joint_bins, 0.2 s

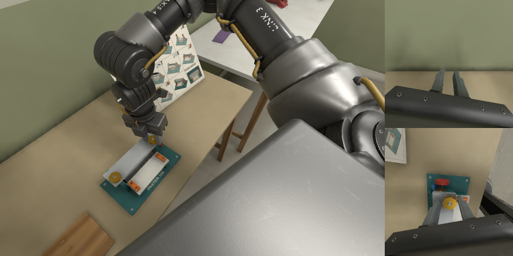R joints 109 14 -113 122 -66 6 70, 421 -112 923, 1 0 -100, -81 -58 0, 40. L joints 110 65 -122 117 -35 -42 -50, 616 422 990, 81 7 -58, 9 -100 0, 21. Torso joints 705. Base. Camera 109 -43 1391, 47 -35 -81, -59 -80 0

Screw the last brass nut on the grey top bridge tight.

134 129 132 130 126 134 129 93 128 128 128 128 128 128 128 48 128 128 128 128
